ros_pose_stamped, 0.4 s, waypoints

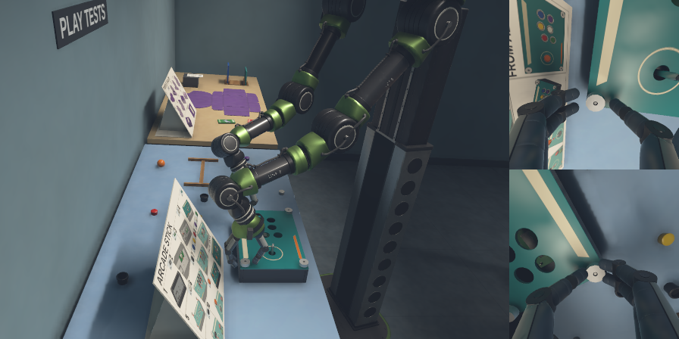R 503 36 77, 0 -1 -100, 80 -60 1, 17, tips 0 -17 144, 12 15 146, -12 18 146. L 568 298 79, 1 1 -100, -98 18 -1, 43, tips 0 31 145, 12 -29 147, -12 -29 147. Base. Camera 877 1111 820, -32 -83 -46, -94 32 8
right_pose: {position: {x: 0.5029, y: 0.0363, z: 0.0768}, orientation: {x: 0.893, y: 0.450, z: -0.001, w: 0.005}}
right_gripper: {position: 0.0165}
right_thumb: {thumb_x: 0.0000, thumb_y: -0.0172, thumb_z: 0.1444}
right_index: {index_x: 0.0115, index_y: 0.0148, index_z: 0.1461}
right_middle: {middle_x: -0.0115, middle_y: 0.0180, middle_z: 0.1464}
left_pose: {position: {x: 0.5685, y: 0.2982, z: 0.0786}, orientation: {x: -0.639, y: 0.769, z: -0.001, w: 0.006}}
left_gripper: {position: 0.0427}
left_thumb: {thumb_x: 0.0000, thumb_y: 0.0307, thumb_z: 0.1455}
left_index: {index_x: 0.0115, index_y: -0.0293, index_z: 0.1467}
left_middle: {middle_x: -0.0115, middle_y: -0.0290, middle_z: 0.1467}
base: {forward: 0.0000, left: 0.0000, turn_left: 0.000}

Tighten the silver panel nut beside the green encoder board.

right_pose: {position: {x: 0.5026, y: 0.0360, z: 0.0778}, orientation: {x: 0.999, y: -0.041, z: -0.001, w: 0.001}}
right_gripper: {position: 0.0009}
right_thumb: {thumb_x: 0.0000, thumb_y: 0.0039, thumb_z: 0.1343}
right_index: {index_x: 0.0115, index_y: -0.0012, index_z: 0.1396}
right_middle: {middle_x: -0.0115, middle_y: -0.0009, middle_z: 0.1388}
left_pose: {position: {x: 0.5676, y: 0.2971, z: 0.0813}, orientation: {x: -0.948, y: 0.318, z: 0.000, w: 0.000}}
left_gripper: {position: 0.0423}
left_thumb: {thumb_x: 0.0000, thumb_y: 0.0304, thumb_z: 0.1454}
left_index: {index_x: 0.0115, index_y: -0.0291, index_z: 0.1467}
left_middle: {middle_x: -0.0115, middle_y: -0.0288, middle_z: 0.1465}
base: {forward: -0.0001, left: -0.0001, turn_left: 0.000}
